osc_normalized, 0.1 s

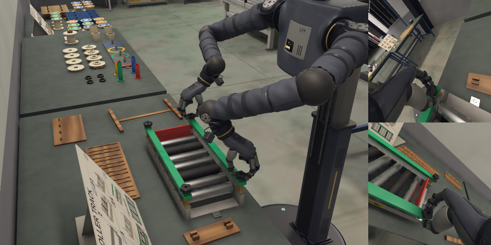R 460 -164 117, 0 0 -100, 99 -11 0, 29, tips 15 24 124, 24 67 125, 6 68 126, -10 43 56, -22 42 50. L 459 260 117, 0 0 -100, 79 -61 1, 28, tips 14 -24 124, 23 -67 125, 6 -67 125, -10 -43 56, -22 -42 51. Base. Camera 942 1092 830, -29 -82 -49, -94 35 -2

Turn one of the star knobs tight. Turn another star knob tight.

[-0.001, 0.002, -0.001, 0.005, 0.002, 0.064, 0.35, 0.000, -0.007, 0.000, -0.006, 0.013, -0.001, 0.000, 0.013, -0.006, 0.000, 0.000, 0.000, 0.000, 0.000, 0.000, -0.001, -0.003, 0.001, 0.013, 0.004, 0.065, 0.38, -0.006, 0.010, 0.000, 0.000, 0.000, 0.000, 0.000, -0.018, 0.000, 0.000, 0.000, 0.000, 0.000, 0.000, 0.000, 0.000, 0.000, 0.000]
